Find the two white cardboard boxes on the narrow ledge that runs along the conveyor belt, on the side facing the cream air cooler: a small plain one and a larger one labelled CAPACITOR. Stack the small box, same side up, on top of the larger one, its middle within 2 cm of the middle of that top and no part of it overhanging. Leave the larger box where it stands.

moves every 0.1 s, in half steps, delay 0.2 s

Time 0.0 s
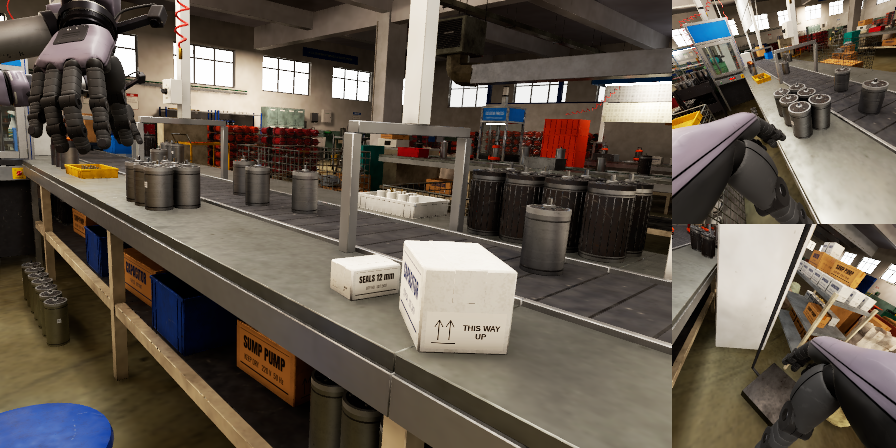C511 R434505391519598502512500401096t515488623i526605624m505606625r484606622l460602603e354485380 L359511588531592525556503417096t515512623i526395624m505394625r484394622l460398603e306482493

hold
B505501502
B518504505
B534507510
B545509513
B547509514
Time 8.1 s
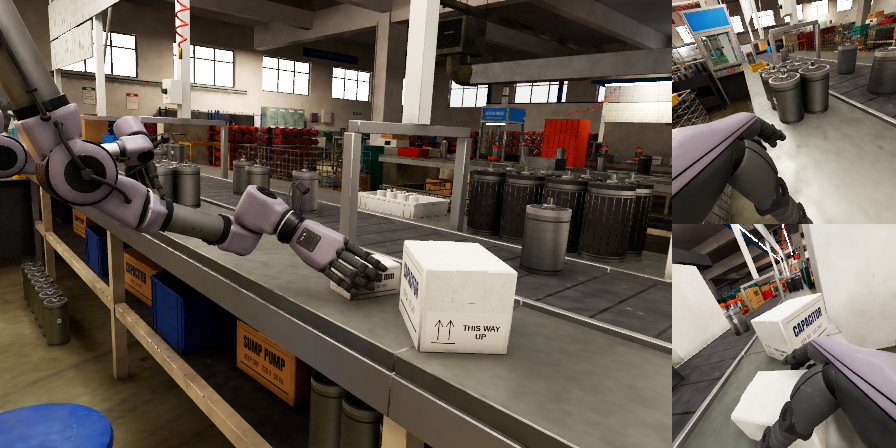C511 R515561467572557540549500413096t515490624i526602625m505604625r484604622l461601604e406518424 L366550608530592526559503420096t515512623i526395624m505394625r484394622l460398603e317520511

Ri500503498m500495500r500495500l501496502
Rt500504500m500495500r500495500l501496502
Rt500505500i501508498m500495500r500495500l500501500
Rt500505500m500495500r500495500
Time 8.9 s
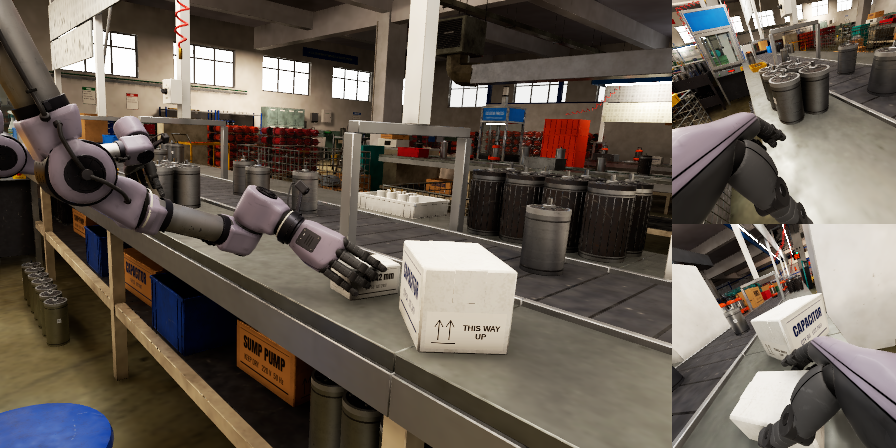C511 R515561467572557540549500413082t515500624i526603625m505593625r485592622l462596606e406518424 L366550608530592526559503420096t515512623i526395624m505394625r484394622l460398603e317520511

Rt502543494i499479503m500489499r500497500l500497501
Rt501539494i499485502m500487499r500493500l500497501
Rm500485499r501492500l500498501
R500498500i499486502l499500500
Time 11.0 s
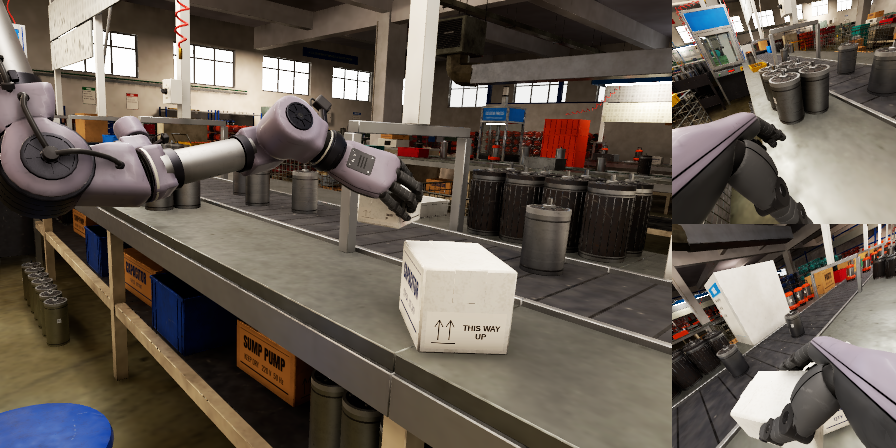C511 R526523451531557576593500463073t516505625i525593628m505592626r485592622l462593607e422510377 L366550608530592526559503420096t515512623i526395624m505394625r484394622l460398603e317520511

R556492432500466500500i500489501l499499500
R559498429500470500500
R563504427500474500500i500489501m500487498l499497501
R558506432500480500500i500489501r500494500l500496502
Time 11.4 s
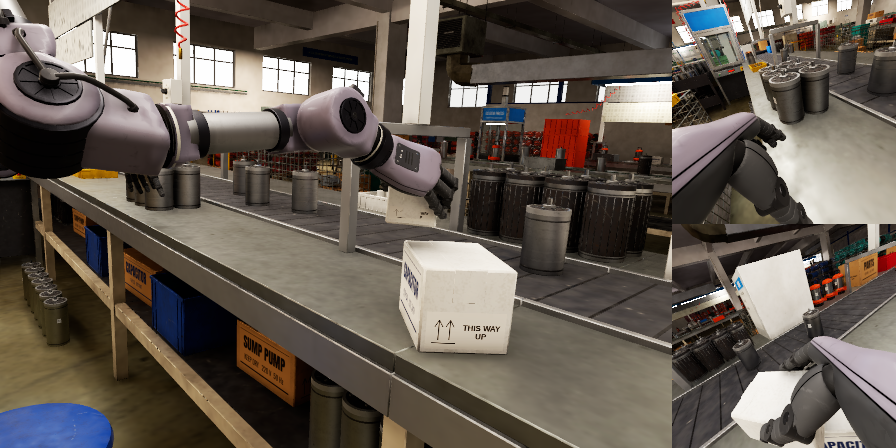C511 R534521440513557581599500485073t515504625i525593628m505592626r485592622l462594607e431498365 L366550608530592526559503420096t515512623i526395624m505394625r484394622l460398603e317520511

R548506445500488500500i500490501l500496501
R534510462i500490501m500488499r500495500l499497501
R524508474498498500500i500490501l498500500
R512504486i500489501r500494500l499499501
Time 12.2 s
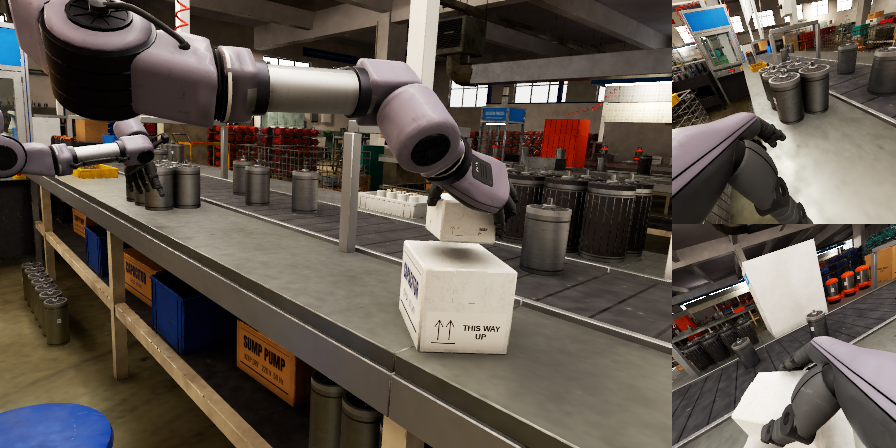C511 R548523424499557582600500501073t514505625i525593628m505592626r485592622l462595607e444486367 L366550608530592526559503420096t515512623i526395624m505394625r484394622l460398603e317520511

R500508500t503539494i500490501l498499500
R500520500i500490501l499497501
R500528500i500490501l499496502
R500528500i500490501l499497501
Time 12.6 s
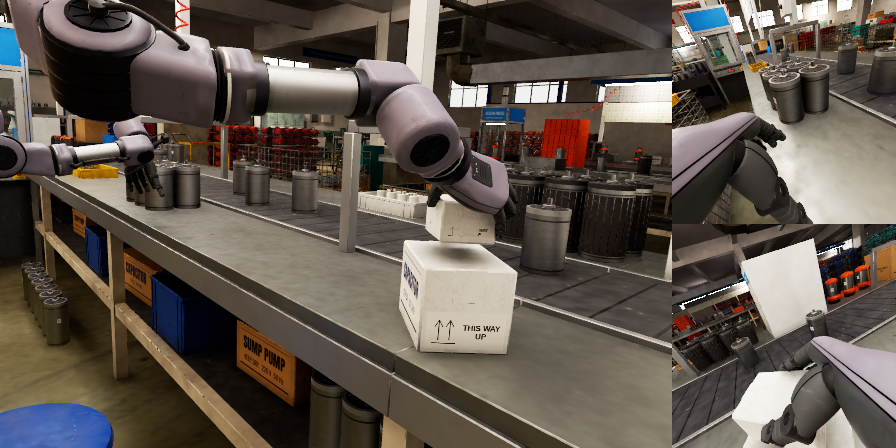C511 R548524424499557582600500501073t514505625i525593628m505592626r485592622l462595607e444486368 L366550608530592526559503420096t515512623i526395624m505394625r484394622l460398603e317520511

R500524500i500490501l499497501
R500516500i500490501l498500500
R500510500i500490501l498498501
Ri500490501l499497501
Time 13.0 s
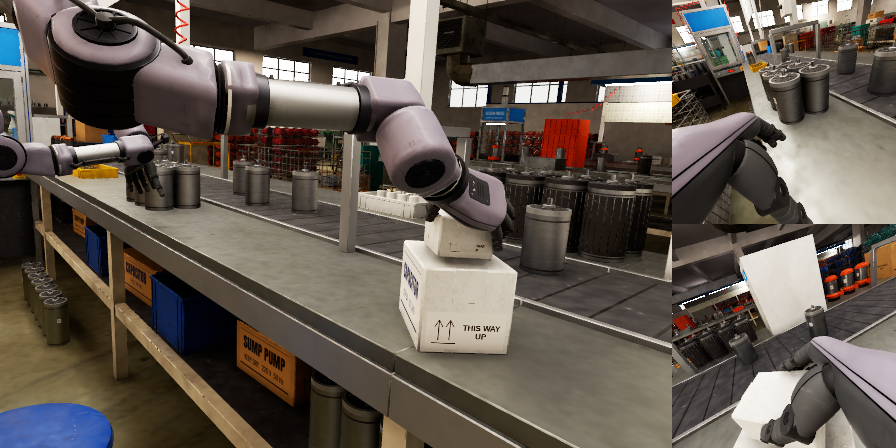C511 R548530424500557582600500501073t515504625i525593628m505592626r485592622l462594607e444488370 L366550608530592526559504420096t515512623i526395624m505394625r484394622l460398603e317520511

R500504500500500502500i500490501l498498501
Rt503539493i500490501l498499500
Ri500490501l497500500
R498506500t503533496i501493501m500489499r500495500l498500500
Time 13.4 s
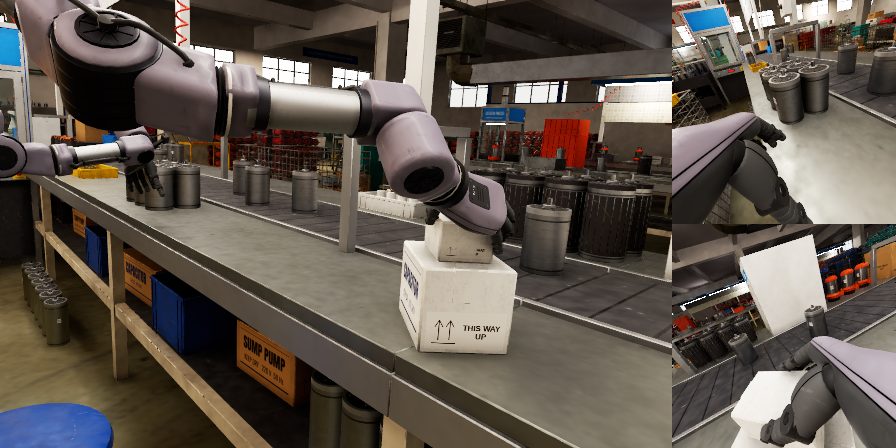C511 R548530424500556583600499501073t515504625i525593628m505592626r485592622l462594607e444488371 L366550608530592526559503420096t515512623i526395624m505394625r484394622l460398603e317520511

R498504500t501514500i500497501m500495500r500498500l499500500
Rt499500500i500501500m500501500r500501500
R498502500t499499500
R500500500i500501500m500501500r500501500l500501500
R500498500t500501500r500501500
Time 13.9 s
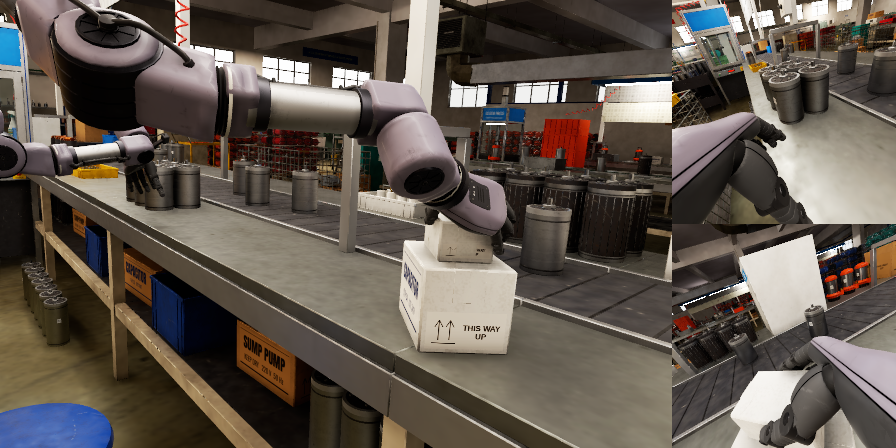C511 R548530424500556583600499501077t515502625i525594628m505594626r485593622l462595607e444488371 L366550608530592526559503420096t515512623i526395624m505394625r484394622l460398603e317520511

Rt500499500m500502500r500502500l500502499
R499490496t500494500i500502499m500508500r499507500l499504498
R500482490t501488499i501507498m500511500r499510500l499505497
R501470480t501487498i501509497m500510499r499510500l499504498
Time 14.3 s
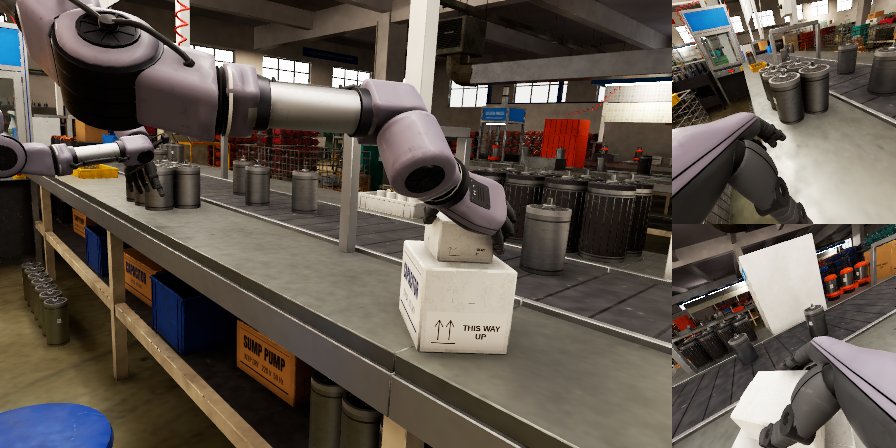C511 R548529423499556583600500501082t514499625i525595627m505597626r485597622l461598605e444487370 L366550608530592526559503420096t515512623i526395624m505394625r484394622l460398603e317520511

R501460471t500493498i501510497
R501448459498498500500m500502500
R501440447
R500438441496500501500
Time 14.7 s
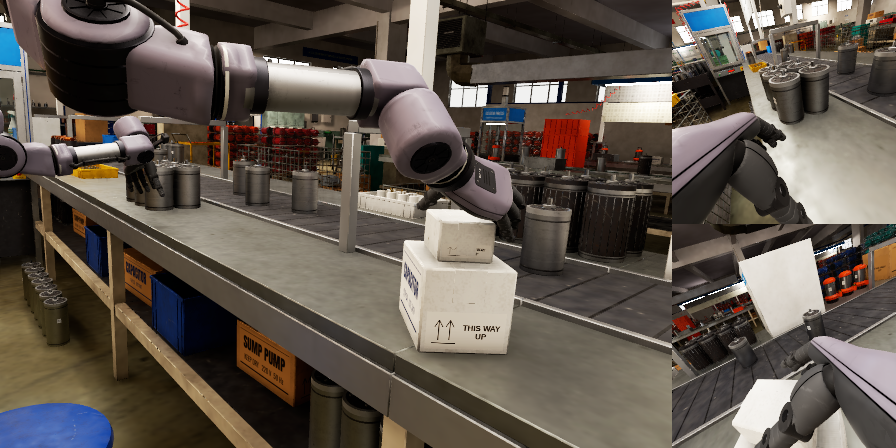C511 R548522418499557582600500501096t515488623i525601626m505607625r484606622l460602603e444482363 L366550608530592526559503420096t515512623i526395624m505394625r484394622l460398603e317520511

R500442439494500501500i500504499
R501450447
R503460455496498501500
R500472465
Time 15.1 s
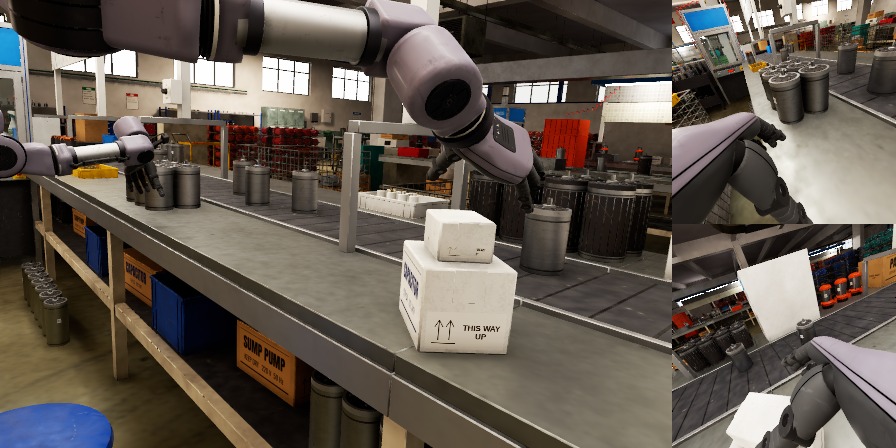C511 R548511407499560580600500501096t515488622i526603625m505607626r484607622l460602603e444473355 L366550608530592526559503420096t515512623i526395624m505394625r484394622l460398603e317520511

R500482476i500501500
R500490486
hold
hold
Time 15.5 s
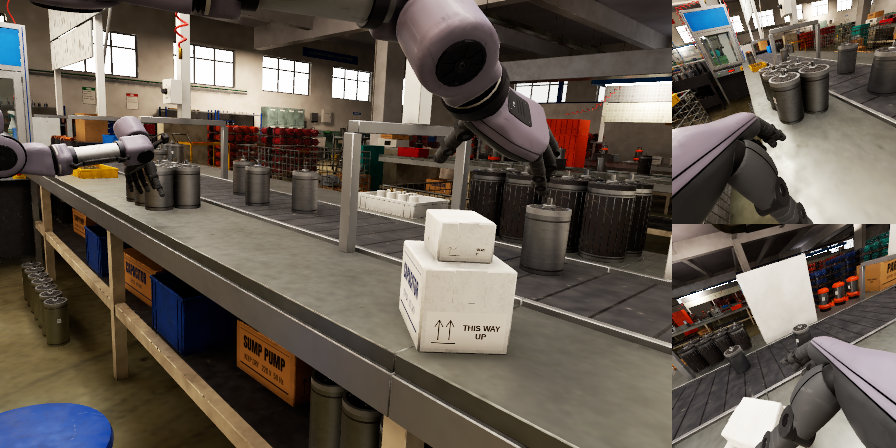C511 R548506400498561580600501502096t515488622i526605624m505607626r484607622l460602603e444465351 L366550608530592526559503420096t515512623i526395624m505394625r484394622l460398603e317520511

hold
hold
hold
hold
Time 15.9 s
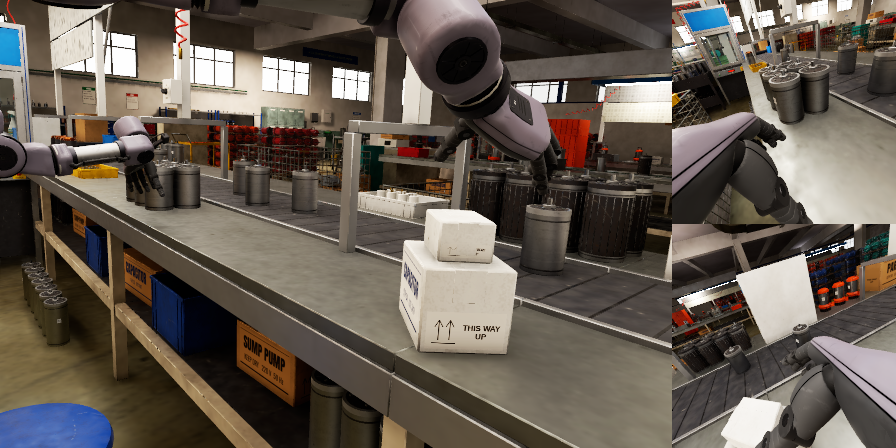C511 R548505400498560580600501502096t515488622i526604625m505607626r484607622l460602603e444465350 L366550608530592526559503420096t515512623i526395624m505394625r484394622l460398603e317520511

hold
hold
hold
hold
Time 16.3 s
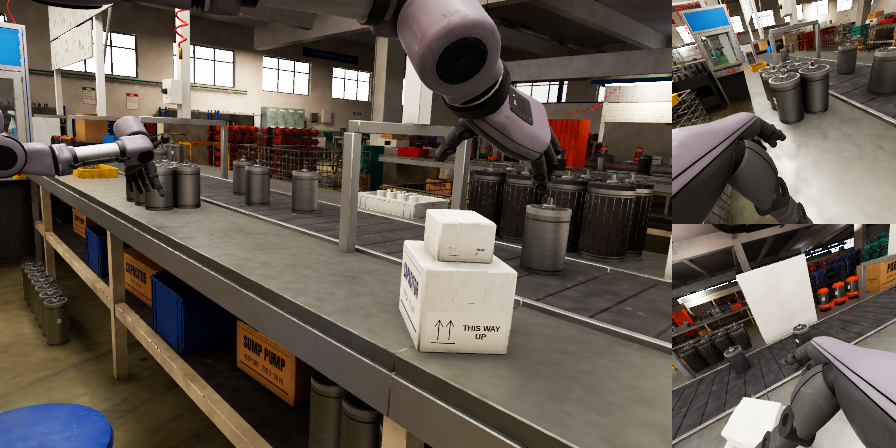C511 R548505400498560580600501502096t515488622i526604625m505607626r484607622l460602603e444465350 L366550608530592526559503420096t515512623i526395624m505394625r484394622l460398603e317520511

hold
hold
hold
hold
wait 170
done
